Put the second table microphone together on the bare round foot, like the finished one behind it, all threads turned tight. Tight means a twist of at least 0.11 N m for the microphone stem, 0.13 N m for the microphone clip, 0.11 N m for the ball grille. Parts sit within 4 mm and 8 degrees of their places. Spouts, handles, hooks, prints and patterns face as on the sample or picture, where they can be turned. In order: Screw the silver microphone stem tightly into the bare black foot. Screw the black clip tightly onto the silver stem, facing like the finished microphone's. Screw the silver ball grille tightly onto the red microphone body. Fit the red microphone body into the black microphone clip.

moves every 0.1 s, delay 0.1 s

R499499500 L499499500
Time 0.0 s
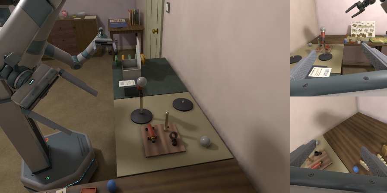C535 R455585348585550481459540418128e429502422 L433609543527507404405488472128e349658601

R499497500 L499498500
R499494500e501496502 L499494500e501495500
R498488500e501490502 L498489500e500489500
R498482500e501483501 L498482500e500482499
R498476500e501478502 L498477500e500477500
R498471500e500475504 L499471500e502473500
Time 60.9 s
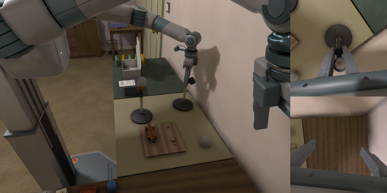C535 R563569300528596495494497400128e515493382 L565637476500600500538500592023e491548515

hold
hold
hold
L499498501500497500540
L499498501500478500540
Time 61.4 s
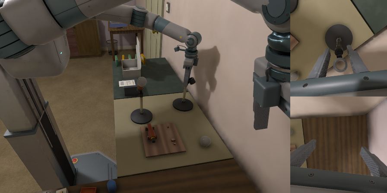C535 R563569300528596495494497400128e515493382 L565638475499600500538500592048e491549515

L499498500500457500540
L498499500500442500540
L498499500500437500500
L498499501500435500500
L498499501500435500500
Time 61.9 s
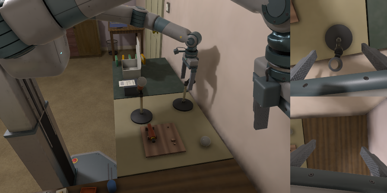C535 R563569300528596495494497400128e515493382 L565637475499600500479500598128e491549515

L498499500500435500500
L498499500500435500500
L499499500500435500500
L499499500500435500500
L499499500500435500500
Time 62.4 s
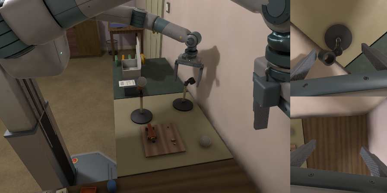C535 R563569300528596495494497400128e515493382 L565637476500600500407500537128e491550515

L498499500500435500500
L498499501500435500500
L498499501500435500500
L499499500500435500500
L499498500500435500500
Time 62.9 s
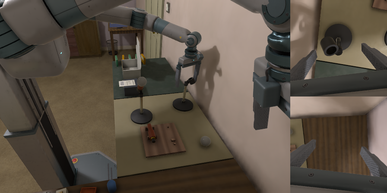C535 R563569300528596495494497400128e515493382 L565637476500600500418499443128e491551515

L499498500501435500500
L498499500501434500500
L498499500500434500500
L498499500500435500500
L499499501500435500500
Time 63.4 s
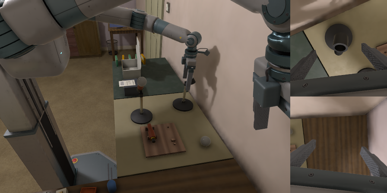C535 R563569300528596495494497400128e515493382 L565637475500600500502500400128e490552515

L498499500500435500500
L498499500500435500500
L498499500500435500500
L499499501501435500500
L499499501501435500500
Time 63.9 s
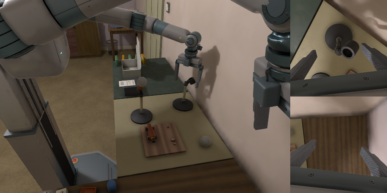C535 R563569300528596495494497400128e515493382 L565637476500600500584500446128e490554515

L499498500500435500500
L498499500500435500460
L498499500500435500460
L498499500500438500460
L498499500500456500500
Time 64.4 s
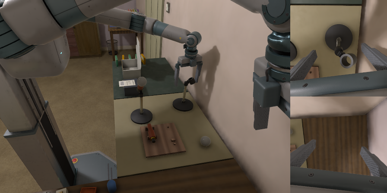C535 R563569300528596495494497400128e515493382 L565637476500600500591500540128e489556515

hold
hold
L499498501500498500460
L499499501500500500460
L499499500500500500460
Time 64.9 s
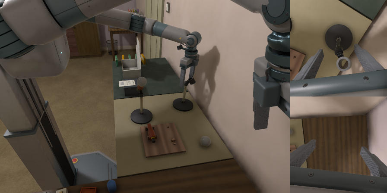C535 R563569300528596495494497400128e515493382 L565637476500600500569500572086e489557515

L499499500500500500460
L498499500500500500460
L499499500500500499490
L499499500500504500490
L499499500500522500490
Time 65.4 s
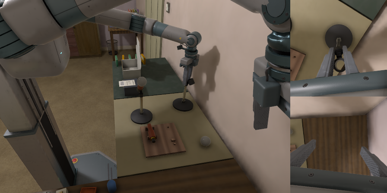C535 R563569300528596495494497400128e515493382 L565637476500600500569500572023e489557515

L499499500500543500500
L499499501500558499500
L499499500500563500500
L499499500500565500500
L499499500500565500500
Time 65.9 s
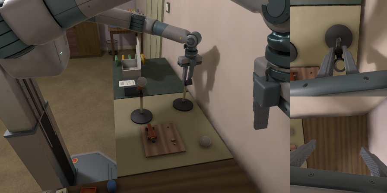C535 R563569300528596495494497400128e515493382 L565637476500600500598500520023e490556515

L499499500500565500500
L499499500500565500500
L499499500500566500500
L499499499499566500500
L499499499499566500500
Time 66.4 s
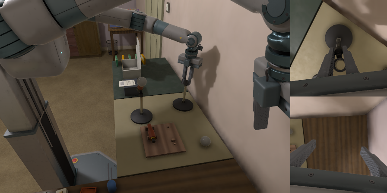C535 R563569300528596495494497400128e515493382 L565637476500600501571500430023e490554514

L499499499499565500500
L498499499500565500500
L498499499500565500500
L498499499499566500500
L498499500499566500500
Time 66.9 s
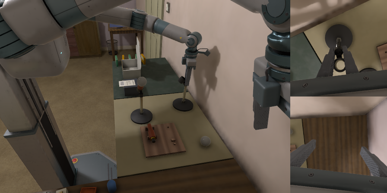C535 R563569300528596495494497400128e515493382 L565637475500600501481501402023e491552514

L498499500500565500500
L498499500500565500500
L498499500500565500500
L498499500500566500500
L498499500500566500500
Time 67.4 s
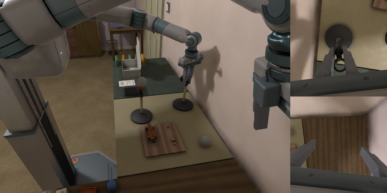C535 R563569300528596495494497400128e515493382 L565637475500600500408500462023e491551515

L498499500500566500500
L498499500500565500500
L498499501500565500500
L498499501500565500500
L498499501500566500500
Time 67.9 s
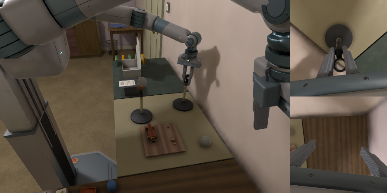C535 R563569300528596495494497400128e515493382 L565638475500600500417500556023e491550515

L498499501500566500500
L498499501500565500500
L498499501500565500500
L499499501500562500500
L499499501500544500500
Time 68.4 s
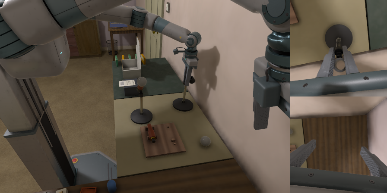C535 R563569300528596495494497400128e515493382 L564638475500600500501500600023e491549515

hold
hold
hold
hold
L498499500500500500525
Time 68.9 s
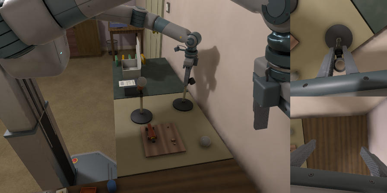C535 R563569300528596495494497400128e515493382 L565638476500600500539500592023e491549515

hold
hold
hold
L499498500500497500540
L499498500500479500540
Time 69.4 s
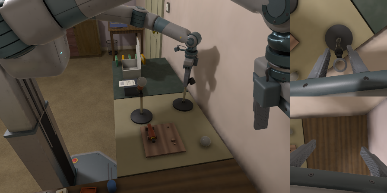C535 R563569300528596495494497400128e515493382 L564638476499600500538500592063e491549515

L499498500500457500540
L498499500501442500540
L498499501501436500500
L498499500500435500500
L498499500500435500500
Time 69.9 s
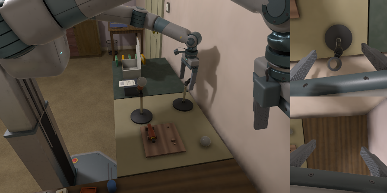C535 R563569300528596495494497400128e515493382 L565637476499600500470500595128e491549515

L498499501500435500500
L499499501500435500500
L499499500500435499500
L499499500500435499500
L498499500500434500500
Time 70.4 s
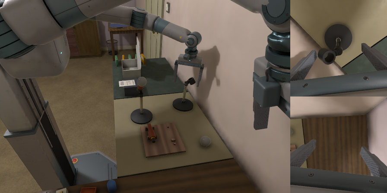C535 R563569300528596495494497400128e515493382 L565637476500600500404500528128e491550515

L498499500500434500500
L498499500500435500500
L499499500500435500500
L499499500500435500500
L499499500500435500500
